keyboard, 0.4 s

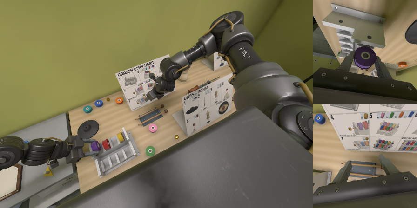R -33 561 446, -36 87 35, 70 -1 72, 78. L -326 604 140, 47 84 27, -49 0 87, 57. Base. Camera 738, 0 83 56, 100 0 0

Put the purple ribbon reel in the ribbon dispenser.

L> a1 f23 s1 q1 x11
